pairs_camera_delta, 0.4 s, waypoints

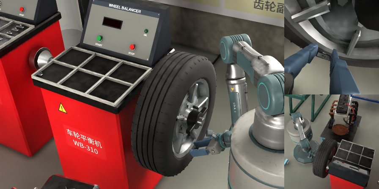R 250 234 1925, -66 22 72, 49 -61 63, 41. Camera 1833, -7 -79 -61

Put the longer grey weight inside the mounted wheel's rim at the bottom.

position x=+4 y=-10 z=+23 rotation rx=+3.8 ry=-0.3 rz=+2.9 grip=-14
